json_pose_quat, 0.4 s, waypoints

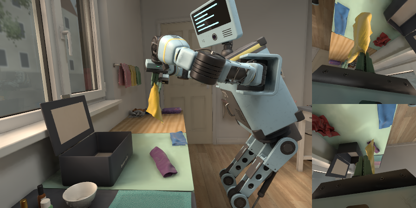R 527 -29 307, 13 59 -79, -99 1 -15, 2. L 524 175 364, 26 -43 -86, 93 35 11, 3. Base. Camera 396 1146 389, 12 -98 -14, -99 -12 -5
{"right": {"position": [0.527, -0.029, 0.307], "rotation": [0.272, -0.682, 0.658, 0.169], "gripper": 0.002}, "left": {"position": [0.524, 0.175, 0.364], "rotation": [0.241, 0.561, 0.785, -0.102], "gripper": 0.003}, "base": [0.000, 0.000, 0.000]}

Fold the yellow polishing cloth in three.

{"right": {"position": [0.534, -0.037, 0.332], "rotation": [0.198, -0.703, 0.681, 0.056], "gripper": 0.000}, "left": {"position": [0.508, 0.181, 0.306], "rotation": [0.294, 0.524, 0.785, -0.151]}}
